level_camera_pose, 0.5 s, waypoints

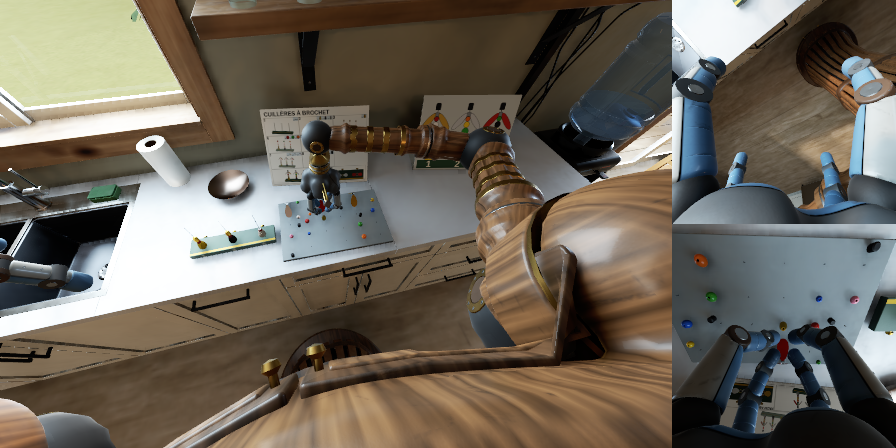R -47 647 497, 0 100 0, -85 0 53, 23, tips 0 -21 179, 22 0 179, 0 21 179, -21 0 179. L -412 264 40, 0 100 0, 90 0 44, 195, tips 0 110 179, 110 0 179, 0 -110 179, -110 0 179. Base. Camera 749, 0 84 54, 100 0 0
R488662374500600500415500553023t500500500i500500500m500500500r500500500 L397566260500600500590500544195t500500500i500500500m500500500r500500500 B500500500

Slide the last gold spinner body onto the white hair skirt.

R488680374500600500415500553023i499500499m500499500r499500500
